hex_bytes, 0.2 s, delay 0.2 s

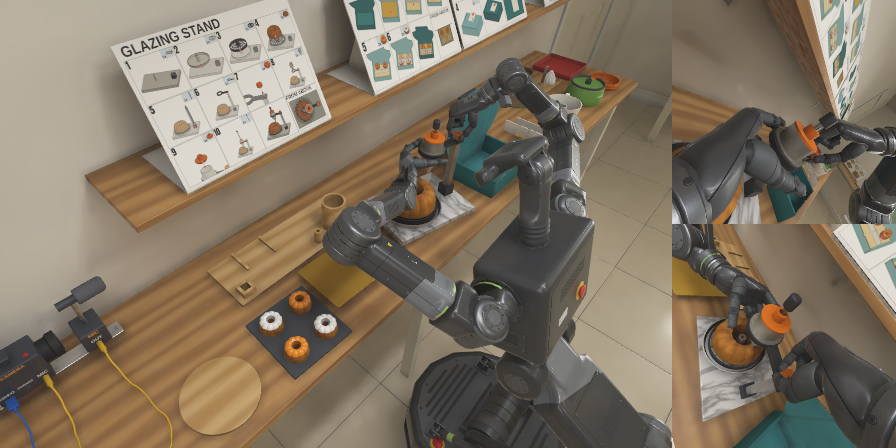R 366 738 1149, -1 100 0, -99 -1 17, 0, tips 20 39 121, 16 59 123, 7 45 63, -10 43 56, -22 42 51. L 278 752 1090, 85 0 53, 53 1 -85, 95, tips 15 8 124, 24 -102 126, 6 -101 125, -10 -40 66, -21 -39 59. Base. Camera 987, 0 69 72, 100 0 0

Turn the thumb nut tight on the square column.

8047FB7FA800800800FFB8067E88258027FC8068008008008008008008008008008008008008008008000AA8008008008008008007FF7EF80E800800800800800800800800800
